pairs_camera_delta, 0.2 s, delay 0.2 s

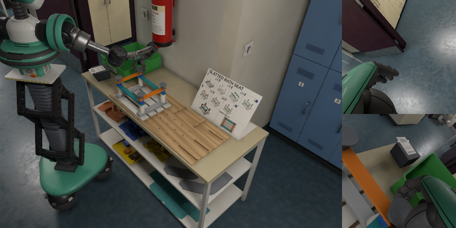R -225 -315 1987, -1 76 65, -89 -31 34, 47, tips 15 15 124, 24 78 125, 6 77 125, -10 40 66, -22 39 60. L -1110 -505 1941, -1 77 64, -14 64 -76, 96, tips 15 12 123, 21 -106 124, 4 -106 125, -13 -107 122, -28 -104 102. Base. Camera 1220, 2 -76 -65

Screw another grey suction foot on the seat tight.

R: position x=-1 y=-1 z=-1 rotation rx=+0.2 ry=-19.0 rz=-16.1 grip=+1 thumb thumb_x=+0 thumb_y=-1 thumb_z=+0 index index_x=+0 index_y=+0 index_z=+1 middle middle_x=+0 middle_y=+0 middle_z=+0 ring ring_x=+0 ring_y=+0 ring_z=+0 little little_x=+0 little_y=+0 little_z=+0 | L: position x=+0 y=+0 z=+0 rotation rx=+0.0 ry=+0.0 rz=+0.0 | base forward=+0 left=+0 turn_left=+0.0
